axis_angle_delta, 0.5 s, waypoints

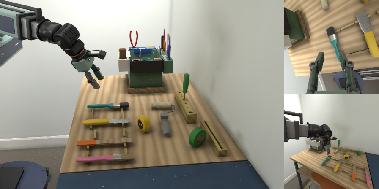R 562 -214 146, 42 25 -87, -27 -88 -38, 42. Base. Camera 644 -1293 560, 8 91 -41, 100 -9 0

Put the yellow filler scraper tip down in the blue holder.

position: -1.7 -11.2 -7.7; rotation: -0.81 -0.27 0.51 27.6
